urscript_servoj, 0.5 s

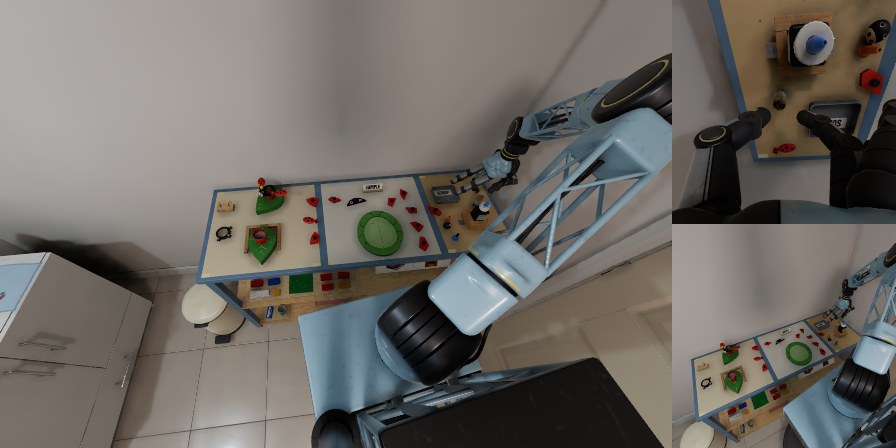R joints 68 53 26 88 -30 46 -105, 529 -586 972, -1 0 -100, 26 97 0, 35, tips 0 -30 176, 30 124 157, 0 28 178, -30 125 157. Torso joints 633. Camera 8 184 1772, 53 -14 -83, -25 -97 0
servoj([1.1931, 0.9239, 0.4583, 1.5374, -0.5223, 0.8054, -1.8314])
rq_move(196)
set_thumb([0.000, -0.030, 0.176])
set_index([0.030, 0.124, 0.157])
set_middle([0.000, 0.028, 0.178])
set_ring([-0.030, 0.125, 0.157])
set_torso([0.633])

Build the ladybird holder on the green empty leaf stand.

servoj([1.1921, 0.9403, 0.4497, 1.5190, -0.5302, 0.7982, -1.8358])
set_ring([-0.030, 0.125, 0.156])
